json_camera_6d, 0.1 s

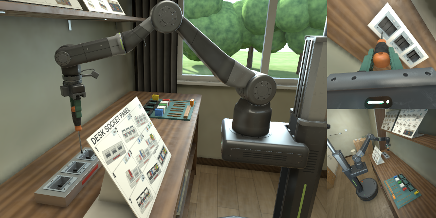R -340 17 955, 0 95 32, 63 25 -74, 31. Base. Camera 541, 0 -95 -32
{"arm": {"position": [-0.340, 0.017, 0.955], "rotation": [0.777, -0.200, 0.597, 0.629, 0.249, -0.736], "gripper": 0.031}, "base": [0.000, 0.000, 0.000]}

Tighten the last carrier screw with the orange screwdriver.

{"arm": {"position": [-0.340, 0.018, 0.957], "rotation": [0.987, -0.052, 0.151, 0.160, 0.316, -0.935], "gripper": 0.021}, "base": [0.000, 0.000, 0.000]}
